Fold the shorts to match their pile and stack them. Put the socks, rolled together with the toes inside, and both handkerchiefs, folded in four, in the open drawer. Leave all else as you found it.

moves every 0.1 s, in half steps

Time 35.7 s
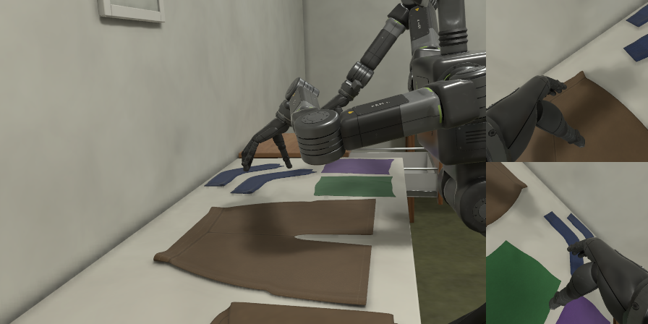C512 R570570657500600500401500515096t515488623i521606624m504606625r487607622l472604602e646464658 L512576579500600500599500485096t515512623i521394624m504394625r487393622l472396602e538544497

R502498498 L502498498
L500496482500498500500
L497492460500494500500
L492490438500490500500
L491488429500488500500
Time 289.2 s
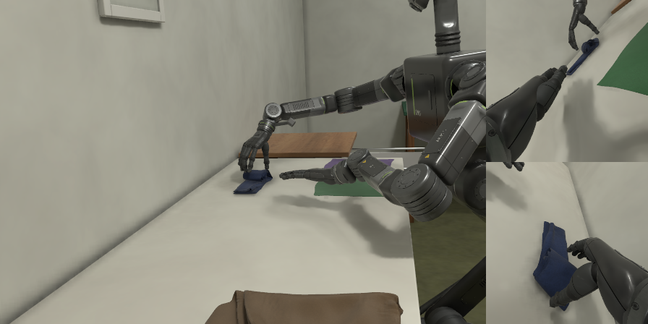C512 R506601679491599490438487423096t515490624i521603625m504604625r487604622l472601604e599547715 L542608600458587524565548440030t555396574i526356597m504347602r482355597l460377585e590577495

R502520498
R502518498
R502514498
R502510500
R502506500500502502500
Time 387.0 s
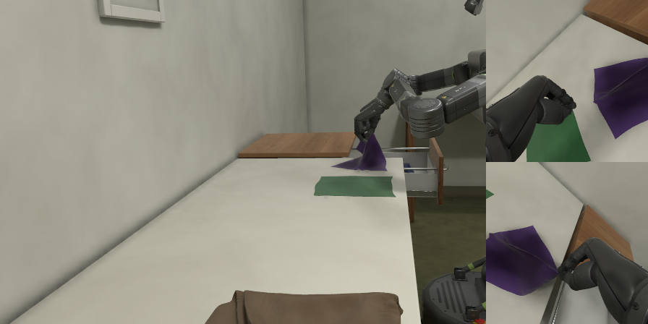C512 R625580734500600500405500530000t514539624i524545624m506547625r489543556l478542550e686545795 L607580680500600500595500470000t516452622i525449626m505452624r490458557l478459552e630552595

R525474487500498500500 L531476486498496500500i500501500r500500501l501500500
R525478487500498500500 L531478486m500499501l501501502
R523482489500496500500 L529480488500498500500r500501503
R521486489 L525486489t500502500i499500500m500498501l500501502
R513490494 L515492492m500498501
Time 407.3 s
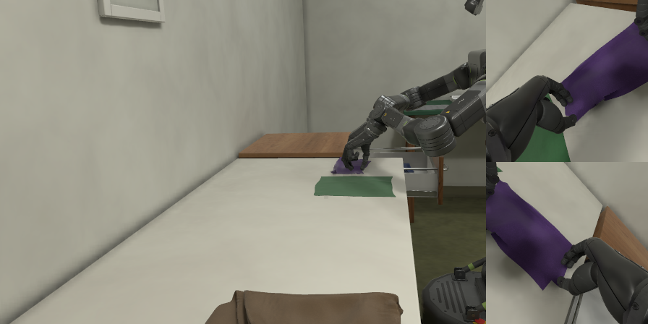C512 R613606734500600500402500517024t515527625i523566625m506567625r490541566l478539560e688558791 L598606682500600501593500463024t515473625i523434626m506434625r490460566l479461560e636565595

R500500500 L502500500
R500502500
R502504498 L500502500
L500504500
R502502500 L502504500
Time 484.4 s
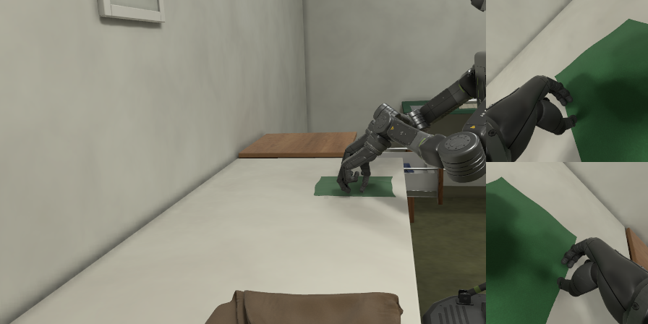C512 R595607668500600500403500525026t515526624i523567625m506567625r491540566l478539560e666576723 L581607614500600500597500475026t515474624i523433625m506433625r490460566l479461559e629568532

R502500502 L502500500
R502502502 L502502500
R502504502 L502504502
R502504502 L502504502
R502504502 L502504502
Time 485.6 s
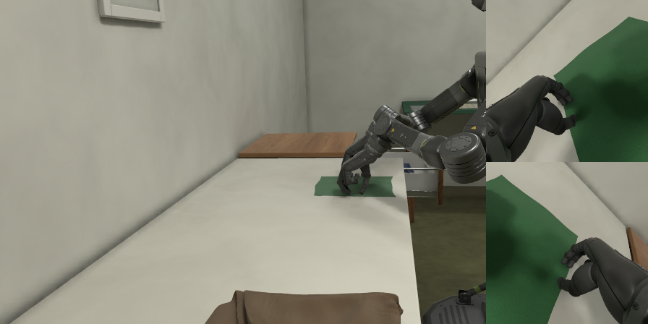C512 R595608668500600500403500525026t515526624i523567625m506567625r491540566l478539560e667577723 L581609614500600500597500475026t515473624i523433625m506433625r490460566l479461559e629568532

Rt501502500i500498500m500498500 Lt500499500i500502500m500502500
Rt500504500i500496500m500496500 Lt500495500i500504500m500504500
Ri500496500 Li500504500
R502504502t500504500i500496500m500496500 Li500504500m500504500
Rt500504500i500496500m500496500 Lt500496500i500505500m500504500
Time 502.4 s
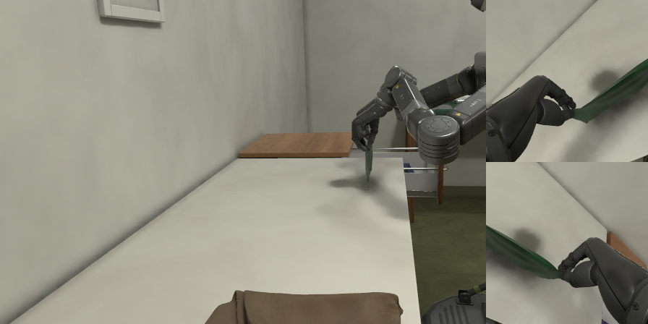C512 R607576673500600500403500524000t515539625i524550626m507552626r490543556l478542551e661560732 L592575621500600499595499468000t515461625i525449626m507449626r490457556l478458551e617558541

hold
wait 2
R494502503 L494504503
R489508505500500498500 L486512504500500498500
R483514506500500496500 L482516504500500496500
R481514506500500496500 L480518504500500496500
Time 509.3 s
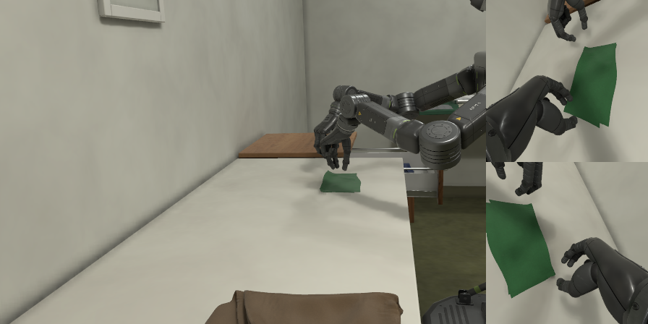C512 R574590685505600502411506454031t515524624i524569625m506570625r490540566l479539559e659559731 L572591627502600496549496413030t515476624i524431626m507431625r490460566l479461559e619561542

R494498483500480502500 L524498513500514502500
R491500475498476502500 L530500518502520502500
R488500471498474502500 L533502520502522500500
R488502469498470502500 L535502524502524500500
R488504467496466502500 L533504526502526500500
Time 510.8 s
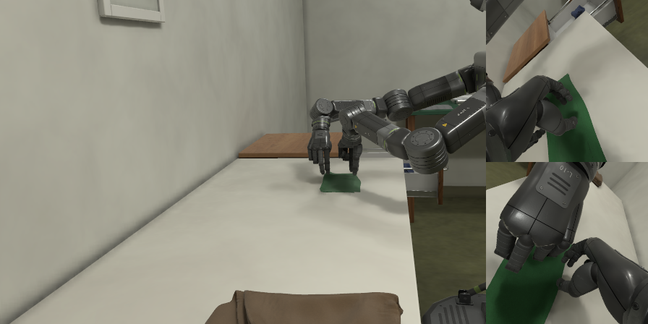C512 R565600656504600498473499404031t515524624i524570625m506570625r490540566l479539559e641553699 L588600649496600501485500401032t515477624i524430626m507430625r490460566l479461559e616568557

R502530498500490500500e488482469 L505530505502510502500
R502528500500496500500e494494481 L504530501
R502518502e497498490 L502518500
hold
hold
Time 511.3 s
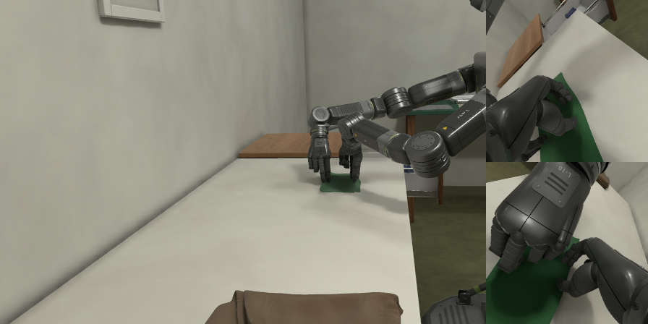C512 R565607655505600498479499402031t515524624i524570625m506570625r490540566l479539559e640550695 L589607650495600502479501402032t515477624i524430626m507430625r490460566l479461559e617570558

hold
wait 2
L502500502
R504500500 L502502502
R504502500 L502502502
R504504501 L502502500
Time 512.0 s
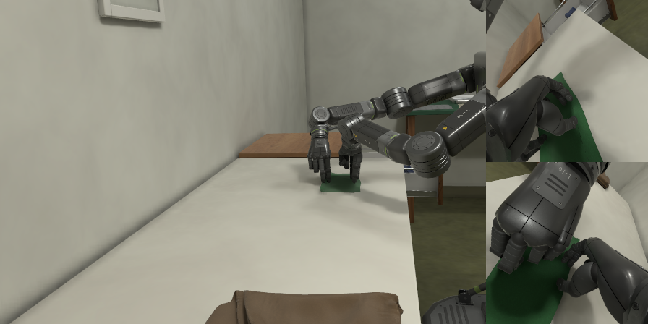C512 R565607655505600498479499402031t515524624i524570625m506570625r490540566l479539559e640551694 L589607650495600502479501402032t515477624i524430626m507430625r490460566l479461559e617570558

R504504501 L502504500
R504504500 L502504500
R502504500 L502504502
L502504502
R504504501 L502506502
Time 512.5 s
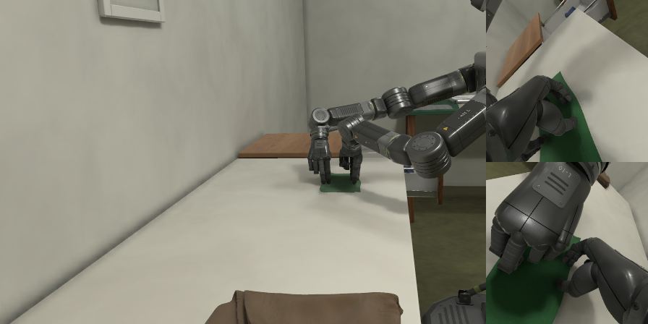C512 R565608655505600498479499402031t515524624i524570625m506570625r490540566l479539559e639551693 L589608650494600502479501402032t515477624i524431626m507430625r490460566l479461559e618571558

Rt499499500 Li500499500
hold
Lt500499500i500498500
hold
Rt500504500i500496500m500496500 L502504500t500495500i500505500m500505500
Li500505500
Lt500495500m500505500
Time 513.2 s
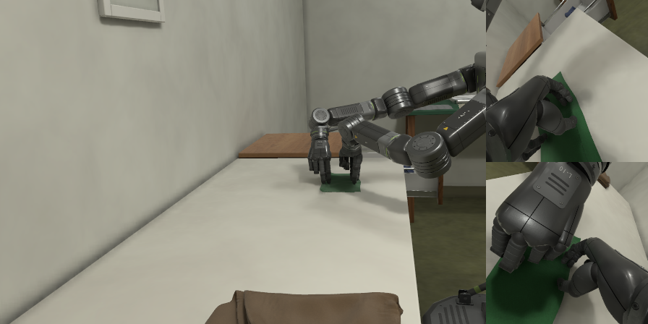C512 R565608655505600498479499402029t515524624i524568625m506568625r490540566l479539559e639551693 L589608650494600502479501402028t515475624i524432625m507432625r490460566l479461559e618571558

Rt500504500i500496500m500496500 Lt500496500i500505500m500505500
Rm500496500 Lt500496500i500505500m500505500
R502502500t500504500i500496500 Lt500496500i500505500m500505500
Rt500504500i500496500m500496500 Lt500496500i500505500m500506500
Rt500504500i500496500m500496500 L502502500t501496500i500505500m500505500
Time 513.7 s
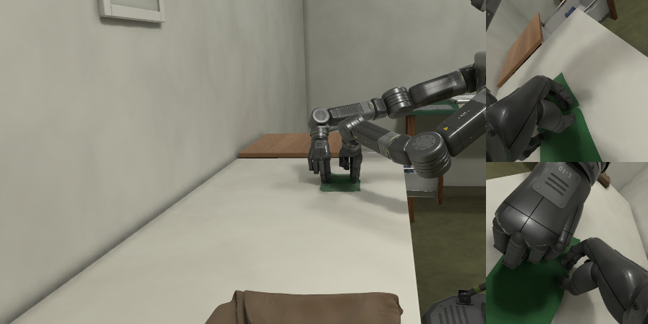C512 R565608655505600498479499402019t515529624i524563625m506563625r490540566l479539559e639550693 L589608650494600502479501402015t514470624i524439625m507440625r490460566l479461559e618571558

Rt500504500i500496500m500496500 Lt501496500i500505500m500506500
R504504501t500504500i500496500m500496500 L502504500t500495500i500505500m500506500
Rt499504500i500496500m500496500 Lt500495500i500505500m500506500
Rt499505500i500495500m500496500 Lt500495500i500505500m500506500
Rt499505500i500495500m500496501 Lt500494500i500505500m500506500
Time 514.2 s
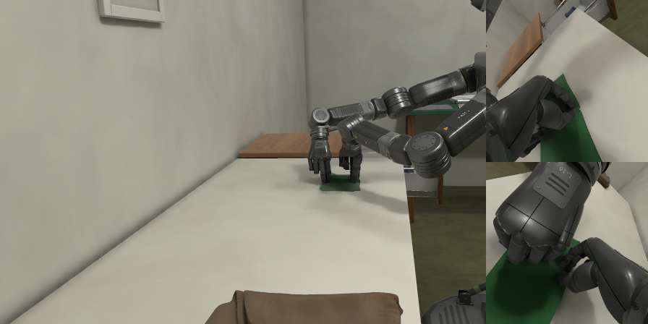C512 R565608655505600498479499402007t515534624i524556625m506556625r490540566l479539559e639551693 L589608650494600502479501402002t515465625i524447626m507448626r490460566l479461559e618571558

Rt500505500i500495500m500496501 Lt500493499i500506499
R502504502t500505500i499495500m500496500 Lt501494498i499502499m499504498
R502504502t500506500i499494500m500495500 Lt501488497i498505498m499507497r500500499l500500499
Rt499507500i499494499m500495500 Lt502483495i498506498m499508496r500500497l501500497
Rt499503499i500494498m500494500 L502504500t502482495i499506498m499509496
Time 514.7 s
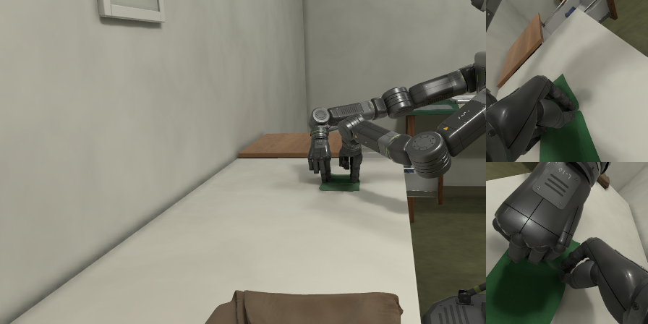C512 R565608655505600498479499402001t516536626i524552626m507552626r490540566l479539559e639550693 L589608650494600502479501402000t514465626i523452625m507450627r490460566l478461559e618571558

R504504503t500510497i499495498m499497498 Lr500500497
Rt500515495i498493497m499495497r500500498l500500498 Lr500500497l501499497
Rt500520494i497492497m499493496r500500497
Rl501500497 L504504500r500500497
R502504502r500500497l501501497 Lr500500497l500500498
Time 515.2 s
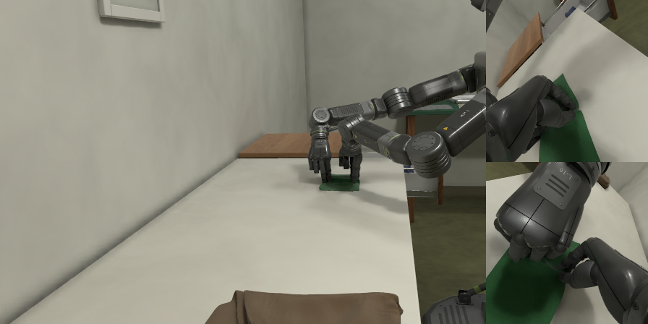C512 R565608655505600498479499402000t516536626i525550626m507551626r490540564l479539558e640551694 L589608650494600502479501402000t515464626i525451625m508451627r490460561l479460555e618571558

Rr500500497 Ll500500498
Rl500500498 Lr500499497
Rr500500497l500500498 Ll500499498
Rl500500498
Rr500501497l500501498 Lr499499499
Rl500501498 Ll500499499
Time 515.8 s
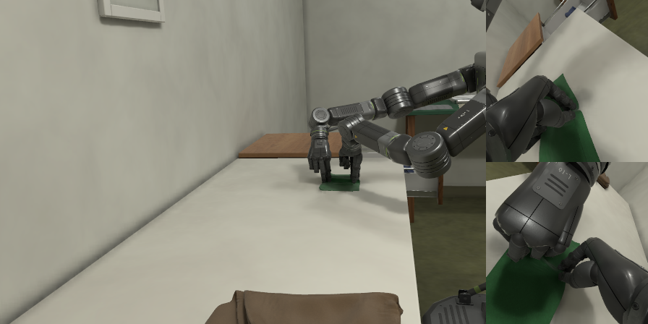C512 R565608655505600498479499402000t516536626i525550626m507551626r490540558l478540553e639551693 L589608650494600502479501402000t515464626i525451625m508450627r490459557l479459551e618571558

Rr500501498 Lr499498499
Rr500501498
Rl500501499
Rr500501499
Rr499502499
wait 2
R504496503 L502498500
R504488503 L502488500
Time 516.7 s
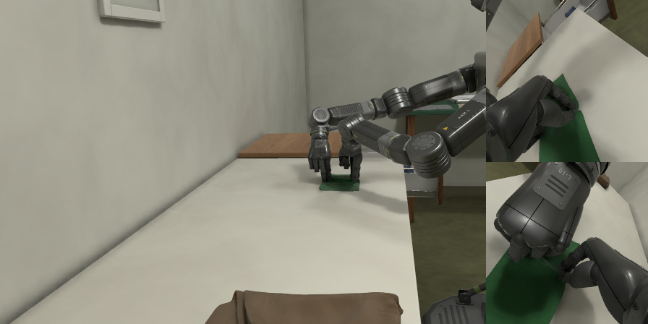C512 R565607655505600498479499402000t516536626i525550626m507551626r490543556l478542551e640551694 L589608650494600502479501402000t515464626i525451625m508450627r490457556l478458551e618571558

R504480501 L502478502
R504472501e496482513 L504472501
R504468501 L504470500t502482494
R504468501500502500500 L502468500
R502470500 L502470500
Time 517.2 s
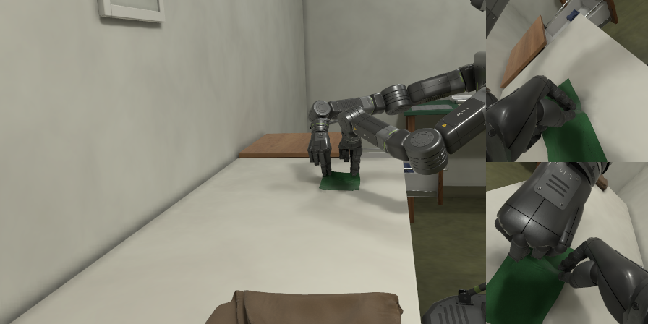C512 R566602655505600498478499402000t516537626i525550626m507551626r489543556l478542551e640548698 L589602650494600502479501402000t515464626i524452625m508450627r490457556l478458551e616568558

R502470502e493480507 L502472502
R502472500 L502474502
R504478501 L502478502
R504488501 L502486500
hold
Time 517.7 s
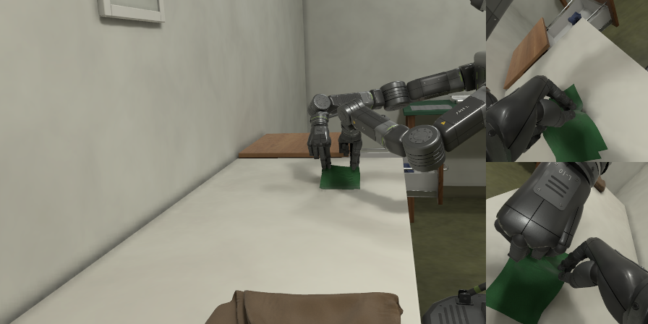C512 R565596655505600498478499402000t516537626i525550626m507551626r489543556l478542551e639545700 L589596650494600502479501402000t515464626i524452625m508450627r490457556l478458551e615566558

R502498502
hold
R504496500 L504496501
R504484501 L504486501498502500500
R506472501 L506472501
R510462501 L508462501
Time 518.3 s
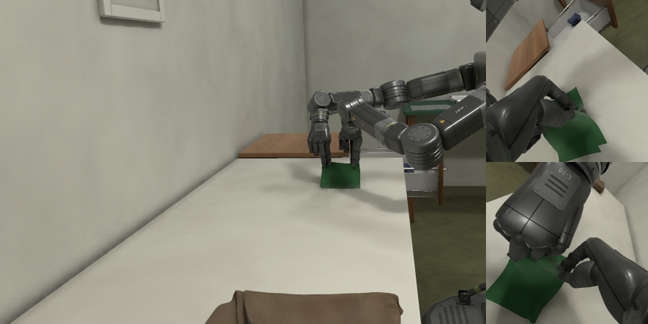C512 R566592655505600498478499402000t516537626i525550626m507551626r489543556l478542551e639544701 L589593650494600502478500403000t515464626i524452625m508450627r490457556l478458551e614565559

R514460500 L512460501
R516456500 L514456500
R518456500500500498500 L518456502500502500500
R522456501500502498500 L522456501
R526458501 L526458501500504500500
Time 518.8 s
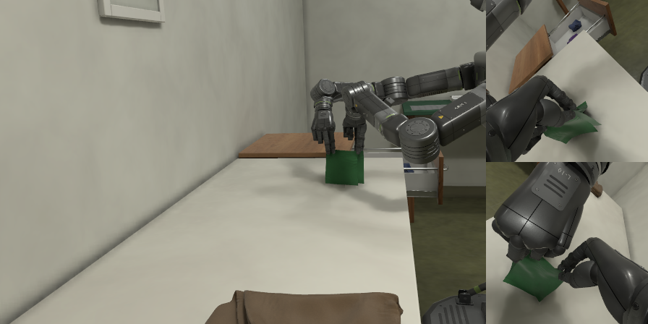C512 R570582655506600498477500403000t516537626i525550626m507551626r489543556l478542551e641541708 L593582650494600502477500403000t515464626i524452625m508450627r490457556l478458551e612561559

R531460502500502500500 L530460500
R534462502500502500500 L534464500500502500500
R536468502500504500500 L536468500500502500500
R538472501e515490536 L536470500500504500500
R534476502500502500500 L534476500
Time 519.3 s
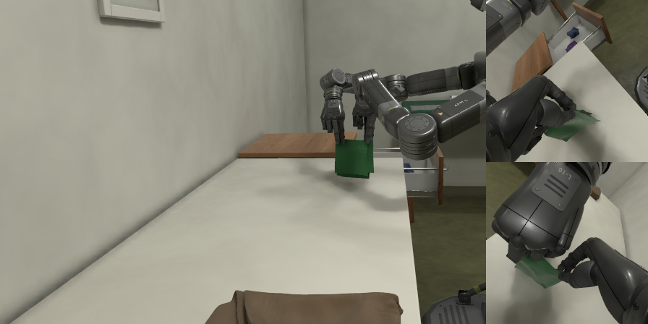C512 R579573656506600498475500403000t515537626i525550626m507551626r489543556l478542551e644539718 L602573650494600502474500403000t515464626i524452625m508450627r490457556l478458551e611558559

R531480502 L530480498
R520488502 L518488500
L508494499
hold
hold
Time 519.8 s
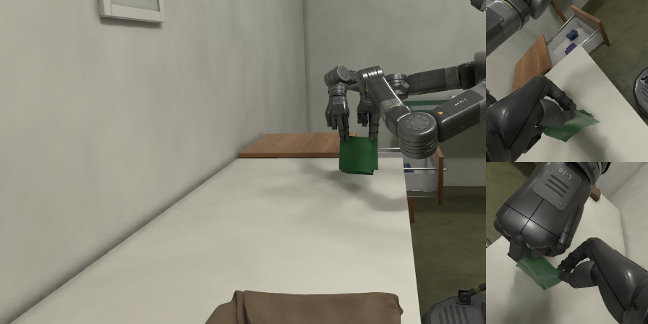C512 R582572656506600498475500403000t515537626i525550626m507551626r489543556l478542551e646539722 L605572650494600502474500403000t515464626i524452625m508450627r490457556l478458551e611557559

hold
hold
hold
hold
hold
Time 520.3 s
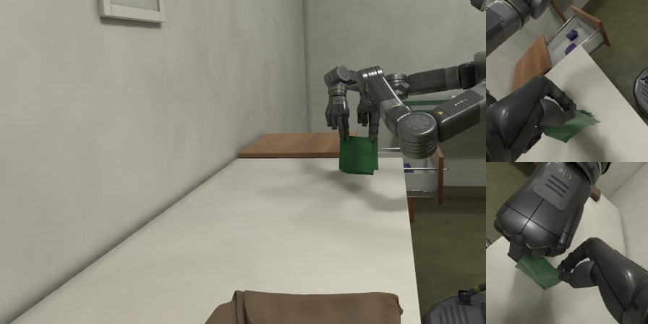C512 R582572656506600498475500403000t515537626i525550626m507551626r489543556l478542551e646539721 L605572650494600502474500403000t515464626i524452625m508450627r490457556l478458551e611557559

hold
hold
hold
hold
hold
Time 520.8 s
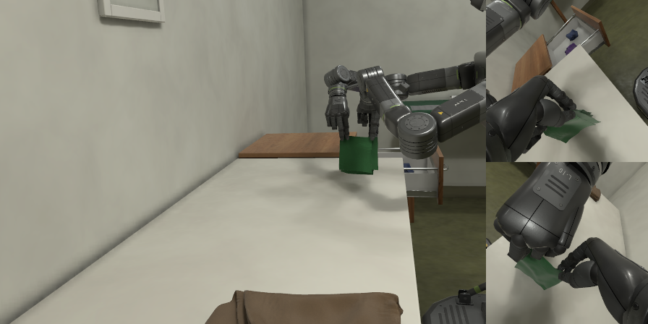C512 R582572656506600498475500403000t515537626i525550626m507551626r489543556l478542551e646539721 L605572650494600502474500403000t515464626i524452625m508450627r490457556l478458551e611557559

hold
hold
hold
hold
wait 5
B499495500
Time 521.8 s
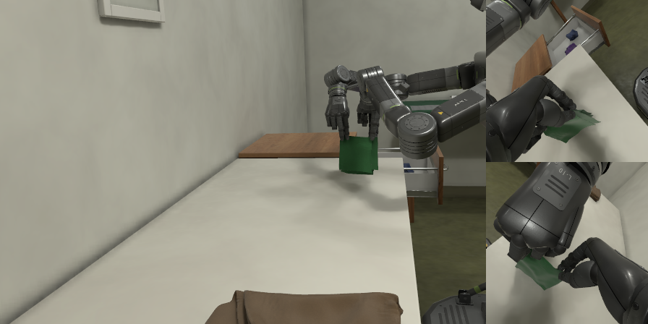C512 R582572656506600498475500403000t515537626i525550626m507551626r489543556l478542551e646539721 L605572650494600502474500403000t515464626i524452625m508450627r490457556l478458551e611557559

B496484501
B492471501
B488459501
B485449501
B484442502
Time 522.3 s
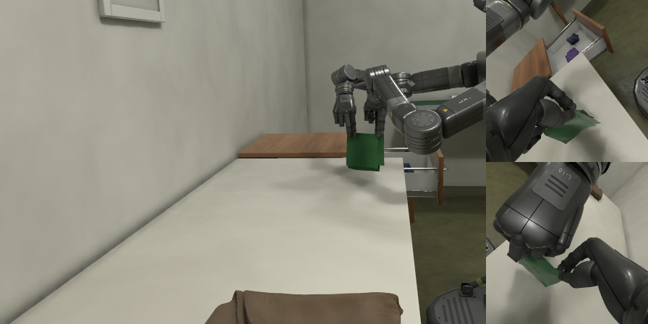C512 R591572670506600498475500403000t515537626i525550626m507551626r489543556l478542551e655539736 L614572664494600502474501403000t515464626i524452625m508450627r490457556l478458551e620557573

B483439503
B483439503
B484442502
B485447501
B487455501
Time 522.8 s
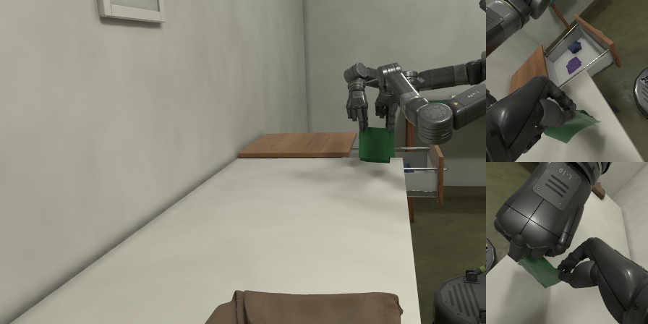C512 R609572699506600498476499403000t515537626i525550626m507551626r489543556l478542551e671539762 L632572693494600502475500403000t515464626i524452625m508450627r490457556l478458551e638557599

B490465502
B494479501
B498490500
B500493500
B500485500
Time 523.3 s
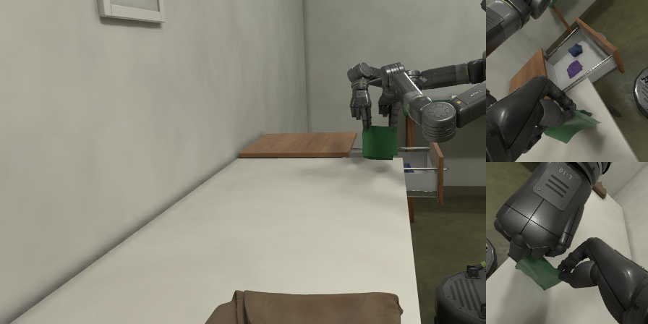C512 R613572705506600499476500403000t515537626i525550626m507551626r489543556l478542551e677539772 L636572699495600502475501403000t515464626i524452625m508450627r490457556l478458551e644558609

B498473500
B497460500
B497450500
B497443500
B496438500
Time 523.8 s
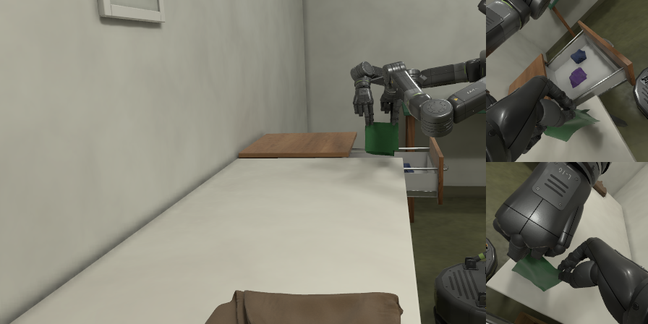C512 R622572730506600498476499403000t515537626i525550626m507551626r489543556l478542551e684539793 L645572724494600502475500403000t515464626i524452625m508450627r490457556l478458551e651557630

B496436500
B496434500
B496435499
L502498504 B496440499
B497445500
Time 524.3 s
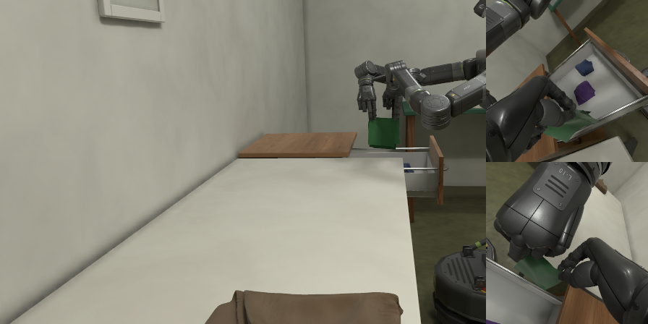C512 R634571762506600498476499403000t515537626i525550626m507551626r489543556l478542551e696539824 L656572756494600502475500403000t515464626i524452625m508450627r490457556l478458551e663558661

B498452500
B498462500
B498472500
B499484500
hold
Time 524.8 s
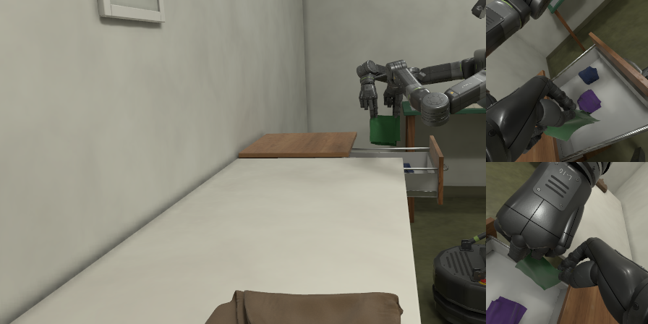C512 R639571777506600498476499403000t515537626i525550626m507551626r489543556l478542551e702539842 L662572771494600501475500403000t515464626i524452625m508450627r490457556l478458551e669557678

hold
hold
hold
hold
hold
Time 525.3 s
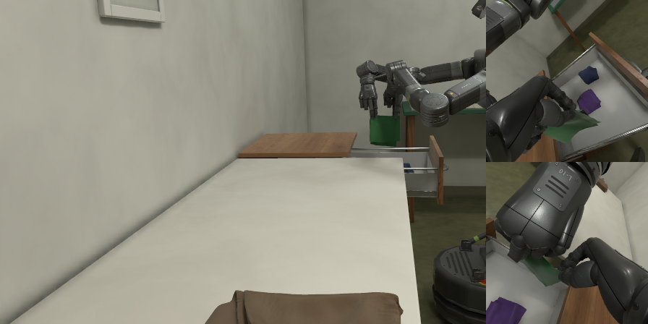C512 R638572775506600498476500403000t515537626i525550626m507551626r489543556l478542551e702539842 L661572770494600502475500403000t515464626i524452625m508450627r490457556l478458551e668558679

hold
hold
hold
hold
hold
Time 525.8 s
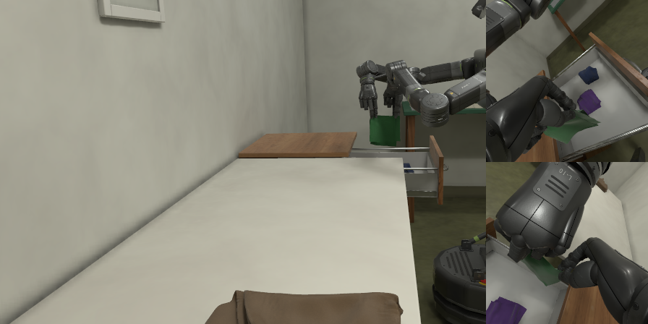C512 R638572776506600498476500403000t515537626i525550626m507551626r489543556l478542551e702539842 L661572770494600502475500403000t515464626i524452625m508450627r490457556l478458551e669557679

hold
hold
hold
hold
hold
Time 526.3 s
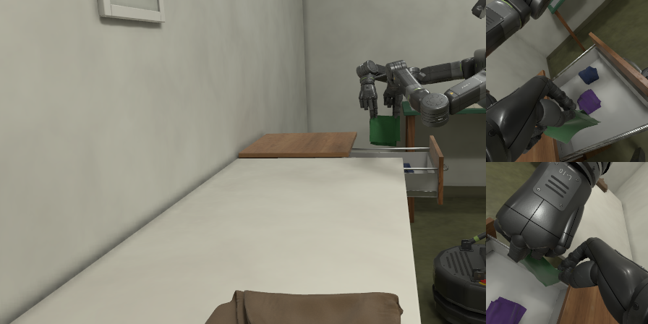C512 R638572776506600498476500403000t515537626i525550626m507551626r489543556l478542551e702539842 L661572770494600502475500403000t515464626i524452625m508450627r490457556l478458551e669557679

hold
hold
hold
hold
hold
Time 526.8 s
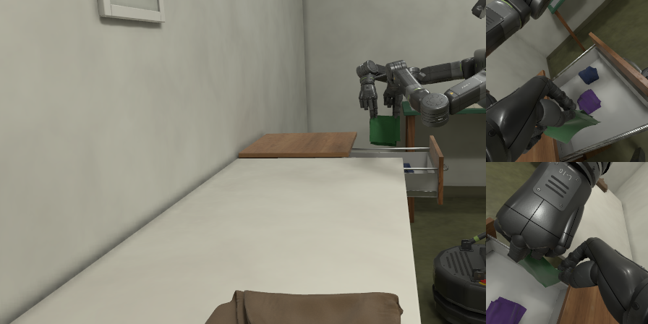C512 R638572776506600498476500403000t515537626i525550626m507551626r489543556l478542551e702539842 L661572770494600502475500403000t515464626i524452625m508450627r490457556l478458551e669557679

hold
hold
hold
hold
hold
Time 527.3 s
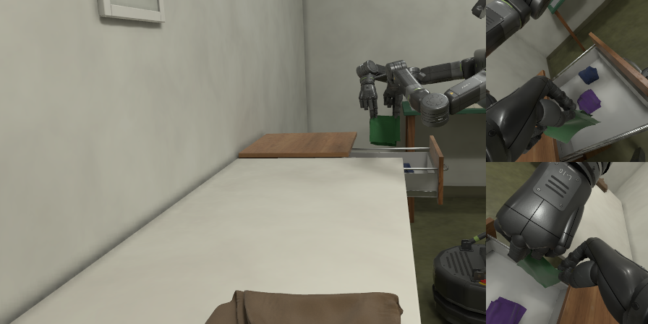C512 R638572776506600498476500403000t515537626i525550626m507551626r489543556l478542551e702539842 L661572770494600502475500403000t515464626i524452625m508450627r490457556l478458551e669557679

hold
hold
hold
hold
hold
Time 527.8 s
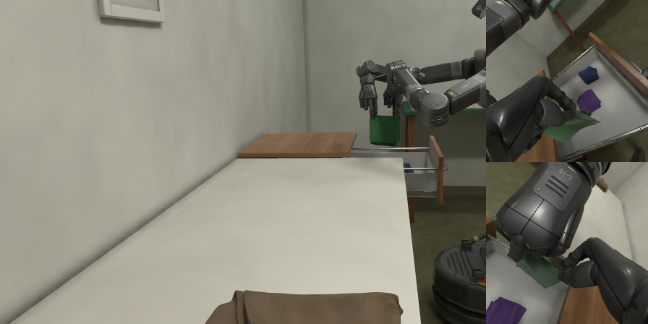C512 R638572776506600498476500403000t515537626i525550626m507551626r489543556l478542551e702539842 L661572770494600502475500403000t515464626i524452625m508450627r490457556l478458551e669557679

hold
hold
hold
hold
hold
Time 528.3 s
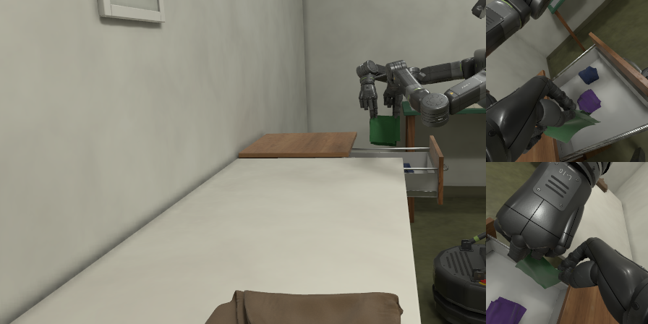C512 R638572776506600498476500403000t515537626i525550626m507551626r489543556l478542551e702539842 L661572770494600502475500403000t515464626i524452625m508450627r490457556l478458551e669557679

hold
hold
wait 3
R502500500 L502500500
R502514500 L502514500
R502530500498502500500 L502530500498502500500
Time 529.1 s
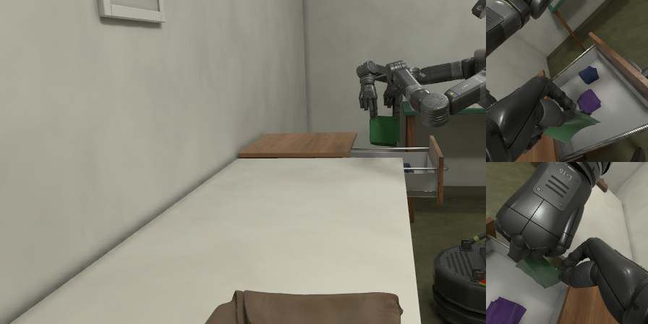C512 R638573775506600498476500403000t515537626i525550626m507551626r489543556l478542551e702539842 L661573770494600502475500403000t515464626i524452625m508450627r490457556l478458551e669558678

R502542500 L502542498
R500546500498502502500 L500546498498502502500
R500552500498502502500 L500552496498502502500
R500556498496502502500 L500554496496502502500
R500558496496504500500 L499558494
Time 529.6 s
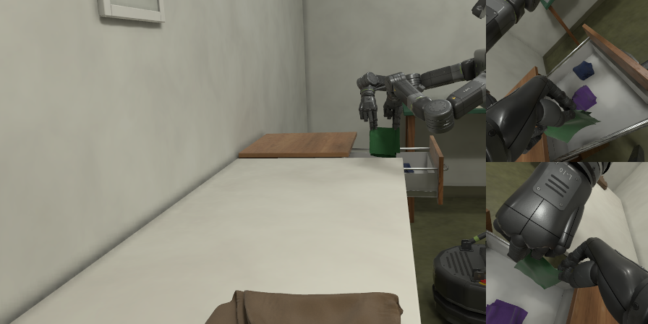C512 R638586775505600496474497403000t515537626i525550626m507551626r489543556l478542551e704547842 L661586769493600500473498404000t515464626i524452625m508450627r490457556l478458551e672564677

R500562496 L499562494498502500500
R500562496498502502500e507528493 L499564490496502500500
R499564494496502502500e507530493 L499564490
R499560494496504502500 L499562490496502502500
R499562492494504503500 L499562492496502502500
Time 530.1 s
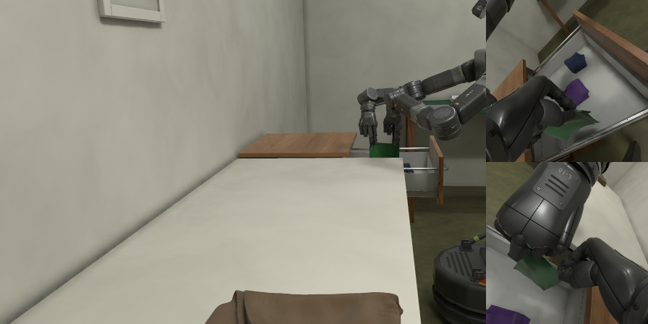C512 R637603774504600493471494404000t515537626i525550626m507551626r489543556l478542551e706556840 L660603766493600497472495404000t515464626i524452625m508450627r490457556l478458551e676570674

R499558492493502505500 L499558492492502503500
R499556490491500505500 L499554490491500505500
R499552490491500505500 L501550490491500505500
R499548488490500503500 L499548488491500505500
R499540488490500503500 L499542490490500503500
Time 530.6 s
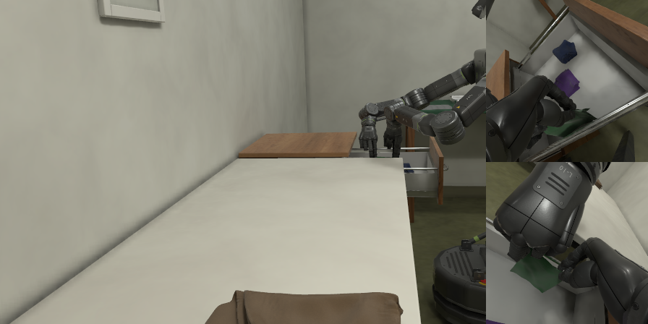C512 R636618771501599485471486405000t515537626i525550626m507551626r489543556l478542551e709566836 L659618763489599489471487405000t515464626i524452625m508450627r490457556l478458551e679574674

R499534490492500503500 L501536490492498503500
R500520496 L501518494
R502504498498502502500 L500504498498500502500
hold
R502498502
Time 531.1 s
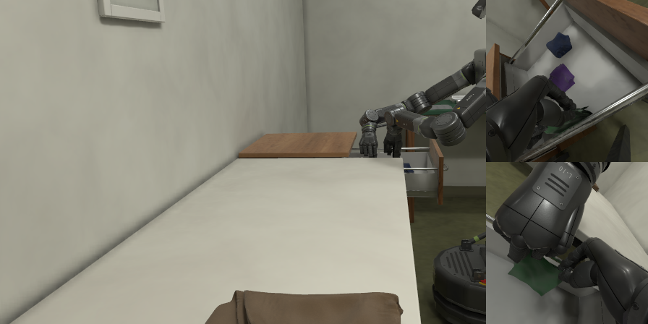C512 R636623769499598481470482406000t515537626i525550626m507551626r489543556l478542551e710569834 L658623762488598486472483406000t515464626i524452625m508450627r490457556l478458551e680575674

hold
L502498500
hold
hold
R502498500
